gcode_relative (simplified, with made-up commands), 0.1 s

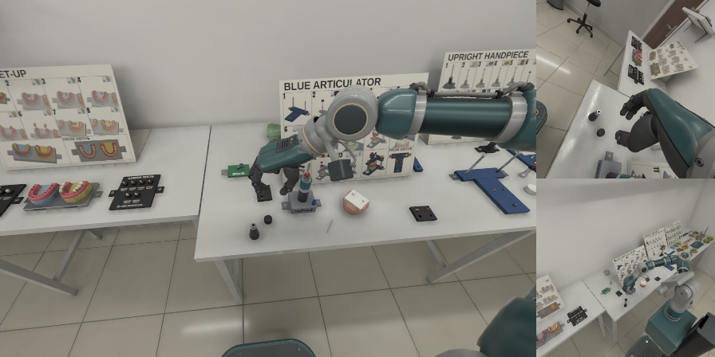R 415 -50 151, 2 6 -100, 22 97 6, 29, tips 14 25 124, 23 69 125, 6 69 126, -10 40 66, -21 39 60. Base. Head -6 49. Camera 130 -11 517, 65 -6 -75, -10 -100 0

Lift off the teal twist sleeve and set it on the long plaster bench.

G91 G1 X8.9 Y-15.3 Z9.9 A-0.1 B0.0 C-2.6 S29.1
